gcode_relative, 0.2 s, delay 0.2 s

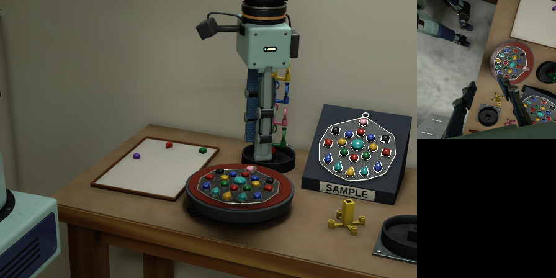R 393 -279 175, 1 0 -100, 89 46 1, 60. Base. Camera -563 -524 575, 88 30 -38, 33 -94 2

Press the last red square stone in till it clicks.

G91 G1 X-0.2 Y0.1 Z-0.5
